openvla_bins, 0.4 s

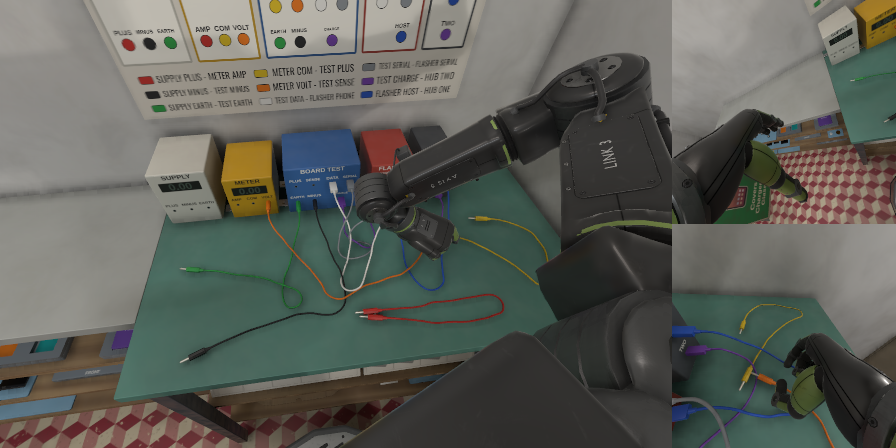R 197 28 669, 16 27 95, 93 29 -24, 10, tips 18 29 107, 18 65 108, 6 43 74, -10 40 66, -21 39 59. L -437 178 263, 0 65 76, 49 66 -57, 96, tips 15 12 123, 21 -106 124, 4 -106 125, -13 -107 122, -28 -104 102. Base. Head -29 50. Camera 574, 0 -65 -76

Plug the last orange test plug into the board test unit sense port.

129 134 135 128 128 129 26 128 128 128 128 128 128 128 128 128 128 128 128 128 128 128 128 128 128 128 128 128 255 128 128 128 128 128 128 128 128 128 128 128 128 128 128 128 128 128 128 128 128
